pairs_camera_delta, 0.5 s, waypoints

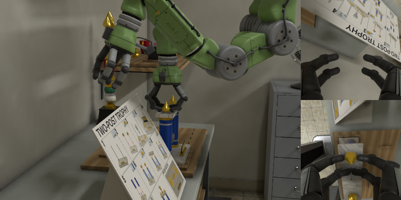R 53 37 1482, 0 98 19, -98 -4 21, 27, tips 19 -21 130, 18 22 131, -18 8 130, -18 -8 130. L -117 -43 1178, -39 92 6, 31 19 -93, 54, tips 18 35 134, 18 -35 134, -18 -34 134, -18 35 134. Base. Camera 1270, 0 -98 -19

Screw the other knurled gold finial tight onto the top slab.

R: position x=-18 y=+1 z=-6 rotation rx=+0.6 ry=-61.4 rz=-11.9 grip=+9 thumb thumb_x=-1 thumb_y=-6 thumb_z=+0 index index_x=+0 index_y=+1 index_z=+0 middle middle_x=+0 middle_y=+14 middle_z=+0 ring ring_x=+0 ring_y=-15 ring_z=+0 | L: position x=+0 y=+0 z=+0 grip=+1 thumb thumb_x=+0 thumb_y=+0 thumb_z=+0 index index_x=+0 index_y=+0 index_z=+0 middle middle_x=+0 middle_y=+0 middle_z=+0 ring ring_x=+0 ring_y=+0 ring_z=+0 | base forward=+0 left=+0 turn_left=+0.0
